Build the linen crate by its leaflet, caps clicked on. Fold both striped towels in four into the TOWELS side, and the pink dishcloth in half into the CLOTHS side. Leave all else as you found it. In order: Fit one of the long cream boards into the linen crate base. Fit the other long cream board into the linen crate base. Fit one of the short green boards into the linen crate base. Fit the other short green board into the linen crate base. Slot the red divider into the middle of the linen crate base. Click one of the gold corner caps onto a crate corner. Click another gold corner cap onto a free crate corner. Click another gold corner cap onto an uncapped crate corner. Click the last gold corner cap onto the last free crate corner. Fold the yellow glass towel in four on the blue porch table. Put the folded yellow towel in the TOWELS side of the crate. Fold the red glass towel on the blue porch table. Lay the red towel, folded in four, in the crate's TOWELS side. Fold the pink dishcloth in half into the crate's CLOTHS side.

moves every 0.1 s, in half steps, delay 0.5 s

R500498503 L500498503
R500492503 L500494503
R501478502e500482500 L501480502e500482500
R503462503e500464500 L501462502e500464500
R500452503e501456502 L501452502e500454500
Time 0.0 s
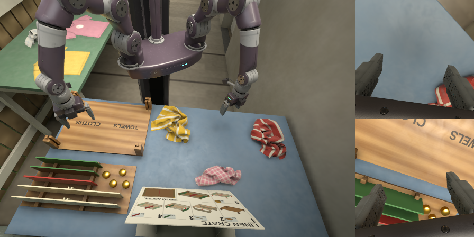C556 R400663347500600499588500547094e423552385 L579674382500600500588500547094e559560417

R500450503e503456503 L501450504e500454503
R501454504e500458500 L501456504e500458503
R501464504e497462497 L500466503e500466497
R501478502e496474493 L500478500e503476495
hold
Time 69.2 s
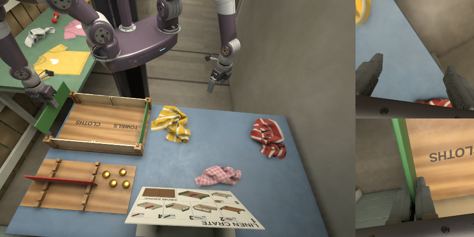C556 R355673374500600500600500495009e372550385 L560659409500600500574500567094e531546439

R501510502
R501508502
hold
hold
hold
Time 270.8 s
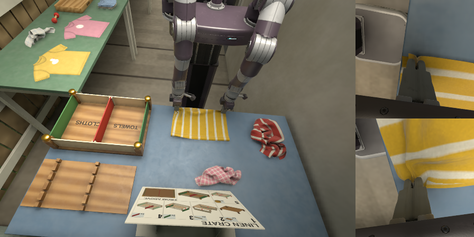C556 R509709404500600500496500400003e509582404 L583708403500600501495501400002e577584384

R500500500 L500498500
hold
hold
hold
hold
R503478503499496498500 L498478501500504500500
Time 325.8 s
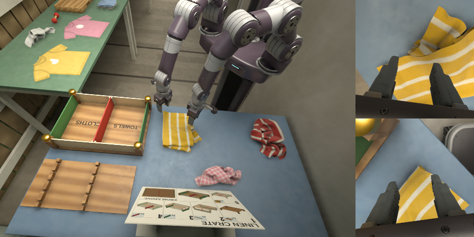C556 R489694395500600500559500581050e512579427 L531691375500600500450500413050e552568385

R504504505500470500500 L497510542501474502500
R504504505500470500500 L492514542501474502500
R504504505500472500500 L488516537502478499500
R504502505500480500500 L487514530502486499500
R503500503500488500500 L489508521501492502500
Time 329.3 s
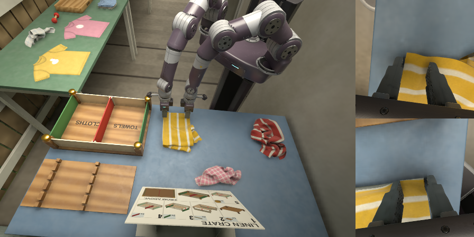C556 R491708395500600495498505600038e511590426 L524708395500600494502494400038e545584401

R503500503 L503500500
R503502503 L503502500
R503502500 L503504500
R502502499 L501504502
R503502500
hold
R501500502
L503500500
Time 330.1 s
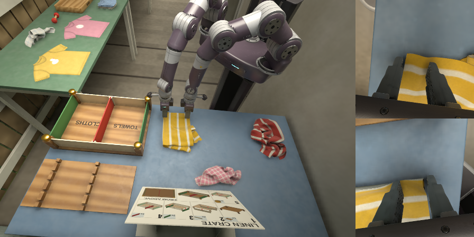C556 R492708395500600495498505600038e511591426 L525709395500600494502494400038e545585401

hold
hold
R503500500 L503500500
R503504500 L503504500
R503508500 L500508500
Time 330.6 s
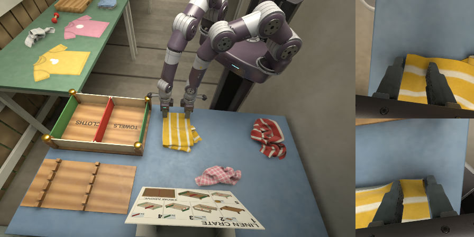C556 R492709395500600495498505600038e511591426 L525709395500600494502494400038e545586401

R502508499 L500508500
R502508499 L501508502
R501498502 L503498500
hold
L500500500
hold
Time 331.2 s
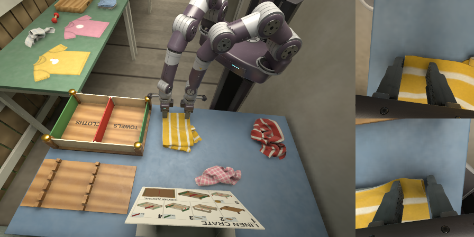C556 R492711395500600495498505600038e511593425 L524711395500600494502494400038e545587401

hold
hold
hold
R502500499
R503502500 L501502502
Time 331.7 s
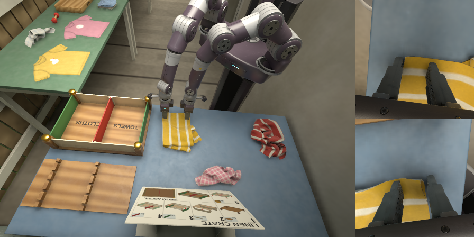C556 R492711395500600495498505600038e511593425 L524711395500600494502494400038e545587401

R503504500
L503504500
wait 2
R503504500499500498462 L503504500500500500462
hold
R502502499
hold
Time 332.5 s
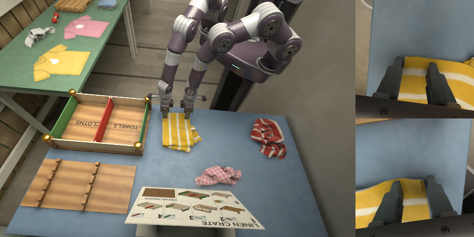C556 R492711395500600495498505600038e511593425 L524711395500600494502494400038e545587401

R501504502 L503504500
hold
hold
hold
hold
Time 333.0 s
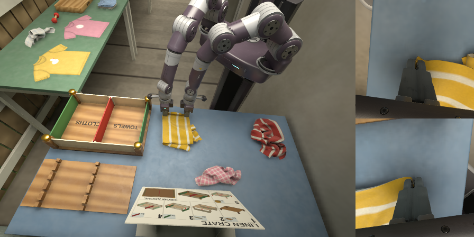C556 R492711394500600494498506600003e511593425 L524711395500600494502494400003e545587401

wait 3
R501492502 L504492499
R501480502501500502500 L504480499
R500464497 L504466499502500499500
R502454496503502500500 L506456498
R502450496504500502500 L506452495504500499500
R502452496504500502500 L505454493
R501452492503500500500 L503452495504500499500
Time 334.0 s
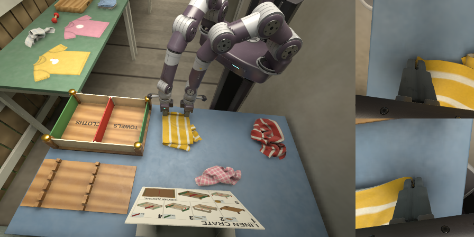C556 R492710394500600495498505600003e511591426 L524710395500600494502494400003e545585401

R501452492504500499500 L503452495
R500450494506500500500 L503454495503500500500
R500452494 L503456495504500499500
R502462496503500500500 L505464496
R500474497 L503476497
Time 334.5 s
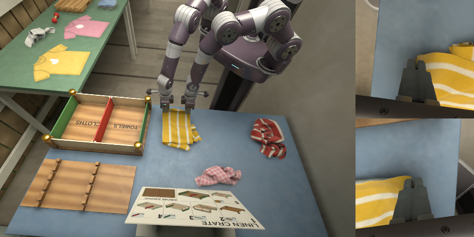C556 R492697393499600497498503600003e513580426 L525697393500600497502497400003e547573399

R499486498 L502488499
R500494500 L503494500
hold
hold
R501486502501502502500 L504488499
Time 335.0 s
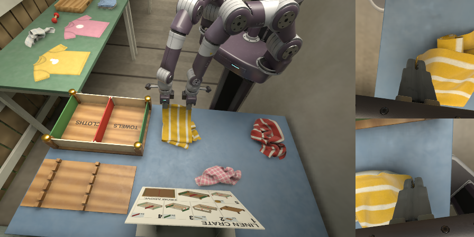C556 R492686392500600500498500600003e515573426 L525686392500600500502500400003e550564397

R503470500501504502500 L504472499500502500500
R504456502500506500500 L506458498500506500500
R504446502500506500500 L506446495500508500500
R505442503500506500500 L506442495502508499500
R507440502501508502500 L506442495502506499500
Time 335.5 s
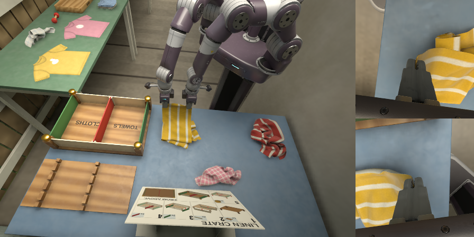C556 R492685392500600500498500600003e515571427 L525685392500600500502500400003e551562397

R506442500503508500500 L506444495500506500500
R506440500502508499500 L506444495499508498500
R507440502500510500500 L508444493499510498500
R510442505498512501500 L508444493498512501500
R512444508497514503500 L508444491496516501500
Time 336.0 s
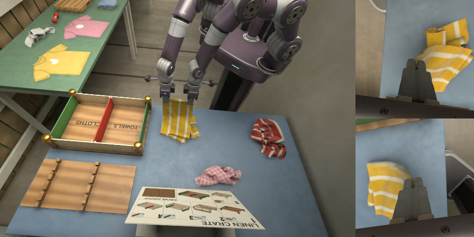C556 R493672392500600500504500600003e518561430 L526672390500600500496500400003e557551397

R511442509494518502500 L508442488494518502500
R514442509493522504500 L509442486493520504500
R515442511493522504500 L509444486491522502500
R516442510493522504500 L509444486491522502500
R516444510493522504500 L509446486493522504500
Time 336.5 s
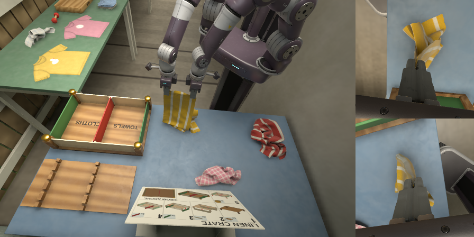C556 R495656392499600499514501599003e522549436 L527656388499600499487499401003e566539398

R516444510493522504500 L509446486493522504500
R519442510493522504500 L507444486491520502500
R519442510495522504500 L507444486491520502500
R518442508494522502500e524464530 L505444488493522504500e520490504
R519442507493522504500 L506444489493522504500e540480510
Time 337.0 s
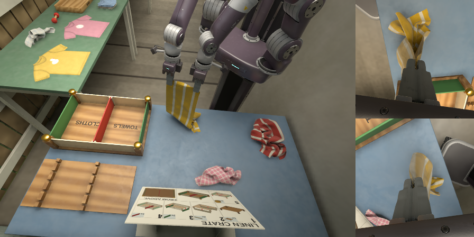C556 R499640395494600492533510594003e530538446 L529640384495600493467491406003e578530400

R521444508493522504500 L508442488493522504500
R522442510493522504500 L506442489493522504500
R521442508493522504500 L505444490491520502500
R519444507493522504500 L504444489491520502500
R519446507494520502500 L504446489493520504500
